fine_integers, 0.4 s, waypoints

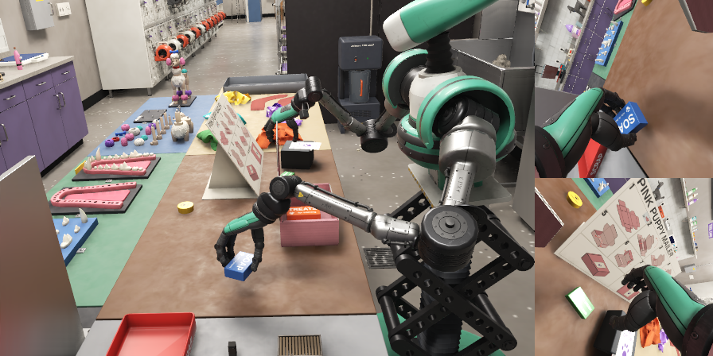R 454 -325 962, 0 -34 -94, 99 -16 6, 66, tips 15 6 124, 21 87 125, 4 88 125, -12 87 122, -27 90 109. L 550 293 874, 12 26 -96, -90 44 1, 45, tips 15 -15 124, 22 -75 126, 4 -75 125, -13 -75 122, -27 -71 109. Base. Camera 427 1185 1476, 5 -91 -40, -100 -3 -5
45406,-32459,96188,21818,18435,-3249,6624,1488,594,12386,2131,8671,12490,357,8765,12522,-1245,8747,12172,-2729,8982,10898,54952,29279,87445,-15281,24528,2290,4513,1548,-1513,12448,2153,-7540,12559,439,-7512,12535,-1269,-7514,12176,-2726,-7140,10917,0,0,0

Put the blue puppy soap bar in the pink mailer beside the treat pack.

45379,-32452,96193,21816,18433,-3245,6623,1494,603,12389,2128,8688,12490,361,8782,12524,-1241,8764,12172,-2728,8996,10928,43425,24542,92610,-9485,27127,1363,3053,1546,-3180,12217,2119,-6674,12435,413,-6953,12445,-1257,-7412,12151,-2731,-7122,10917,-29,-3,0
